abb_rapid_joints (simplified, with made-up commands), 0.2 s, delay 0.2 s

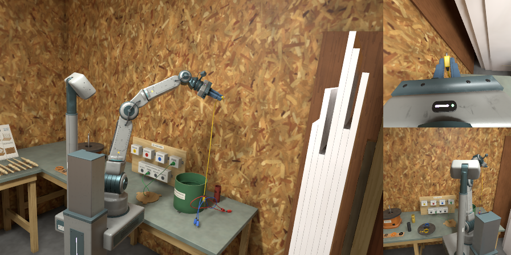R joints -16 12 -72 58 -10 55 54, 420 -422 742, 30 -86 -40, -88 -9 -47, 14. Torso joints 480. Base. Camera -1052 -821 892, 91 34 -22, 37 -93 8
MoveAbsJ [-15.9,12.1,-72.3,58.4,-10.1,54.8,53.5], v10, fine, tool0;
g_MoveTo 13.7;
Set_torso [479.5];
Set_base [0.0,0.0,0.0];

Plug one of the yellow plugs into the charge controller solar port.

MoveAbsJ [-13.9,10.1,-63.9,48.7,-5.7,50.5,39.1], v300, fine, tool0;
g_MoveTo 0.4;
Set_base [0.1,0.0,0.0];
